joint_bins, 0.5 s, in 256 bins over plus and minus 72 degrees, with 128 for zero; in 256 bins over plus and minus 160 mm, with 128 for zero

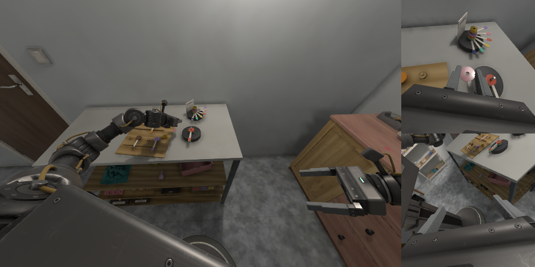R joints 52 65 -39 131 -62 28 -95, 381 -202 247, -6 83 -56, 97 -9 -24, 110. L joints 35 52 -33 101 -42 -39 -98, 655 380 111, 79 -10 -61, -13 -99 0, 32. Torso joints 752. Camera 126 29 629, 65 25 -72, 36 -93 0

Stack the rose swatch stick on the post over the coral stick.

128 128 128 128 128 128 128 255 130 114 124 131 129 111 127 66 129
